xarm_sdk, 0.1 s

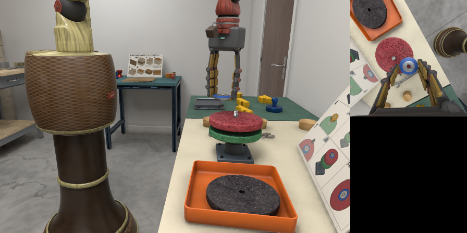R 732 -260 189, -2 1 -100, -93 36 2, 56. Camera 800 -1010 324, -27 92 -28, 96 28 0
arm.set_servo_cartesian([731.7, -259.7, 188.9, 178.7, 0.3, -111.1])
arm.set_gripper_position(362)

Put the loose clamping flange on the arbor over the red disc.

arm.set_servo_cartesian([763.0, -287.0, 186.2, 179.5, 0.3, -111.4])
arm.set_gripper_position(307)
